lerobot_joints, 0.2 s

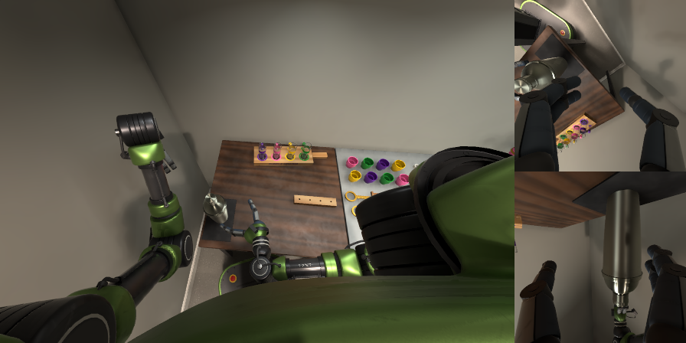R joints -77 -28 108 -79 -88 -4, 344 -4 126, 84 45 -30, -49 87 -7, 126, tips 0 -75 146, 12 74 146, -12 74 147. L joints -8 19 124 -22 -106 -160, 536 199 322, 0 0 -100, 90 43 1, 56, tips 0 37 146, 12 -35 146, -12 -35 146. Torso joints 716. Base. Head -15 60. Camera 97 -18 885, 48 -13 -87, -27 -96 0
{"right_j1.pos": -77.4, "right_j2.pos": -28.5, "right_j3.pos": 107.7, "right_j4.pos": -79.3, "right_j5.pos": -88.1, "right_j6.pos": -4.0, "right_grip.pos": 100, "right_thumb_x.pos": 0.0, "right_thumb_y.pos": -74.8, "right_thumb_z.pos": 145.8, "right_index_x.pos": 11.5, "right_index_y.pos": 73.7, "right_index_z.pos": 146.4, "right_middle_x.pos": -11.5, "right_middle_y.pos": 73.9, "right_middle_z.pos": 146.5, "left_j1.pos": -7.6, "left_j2.pos": 18.8, "left_j3.pos": 124.2, "left_j4.pos": -21.7, "left_j5.pos": -106.4, "left_j6.pos": -159.8, "left_grip.pos": 44, "left_thumb_x.pos": 0.0, "left_thumb_y.pos": 37.4, "left_thumb_z.pos": 145.6, "left_index_x.pos": 11.5, "left_index_y.pos": -35.5, "left_index_z.pos": 146.5, "left_middle_x.pos": -11.5, "left_middle_y.pos": -35.5, "left_middle_z.pos": 146.5, "t1.pos": 715.6, "forward.pos": 0.0, "left.pos": 0.0, "turn_left.pos": 0.0, "pan.pos": -15.4, "tilt.pos": 60.0}

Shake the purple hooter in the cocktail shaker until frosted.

{"right_j1.pos": -81.2, "right_j2.pos": -24.1, "right_j3.pos": 96.7, "right_j4.pos": -86.1, "right_j5.pos": -89.5, "right_j6.pos": 12.3, "right_grip.pos": 100, "right_thumb_x.pos": 0.0, "right_thumb_y.pos": -74.5, "right_thumb_z.pos": 145.7, "right_index_x.pos": 11.5, "right_index_y.pos": 73.6, "right_index_z.pos": 146.6, "right_middle_x.pos": -11.5, "right_middle_y.pos": 73.9, "right_middle_z.pos": 146.8, "left_j1.pos": -7.6, "left_j2.pos": 18.8, "left_j3.pos": 124.2, "left_j4.pos": -21.7, "left_j5.pos": -106.4, "left_j6.pos": -159.8, "left_grip.pos": 44, "left_thumb_x.pos": 0.0, "left_thumb_y.pos": 37.4, "left_thumb_z.pos": 144.9, "left_index_x.pos": 11.5, "left_index_y.pos": -36.4, "left_index_z.pos": 146.4, "left_middle_x.pos": -11.5, "left_middle_y.pos": -36.4, "left_middle_z.pos": 146.4, "t1.pos": 715.6, "forward.pos": 0.0, "left.pos": 0.0, "turn_left.pos": 0.0, "pan.pos": -15.4, "tilt.pos": 60.0}
